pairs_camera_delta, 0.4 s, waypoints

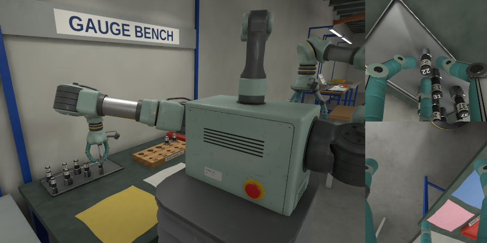R 467 -34 853, 0 97 26, -75 -17 63, 142, tips 0 -82 147, 71 41 147, -71 41 147. L -388 180 1011, 1 97 26, 56 21 -80, 34, tips 0 25 147, 22 -13 147, -21 -13 146. Base. Camera 1372, 0 -97 -26

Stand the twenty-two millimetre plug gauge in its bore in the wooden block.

R: position x=+0 y=+0 z=+0 | L: position x=+0 y=+10 z=+3 rotation rx=+0.1 ry=+0.0 rz=+0.0 grip=-1 thumb thumb_x=+0 thumb_y=+0 thumb_z=+0 index index_x=+0 index_y=+0 index_z=+0 middle middle_x=+0 middle_y=+0 middle_z=+1 | base forward=+0 left=+0 turn_left=+0.0
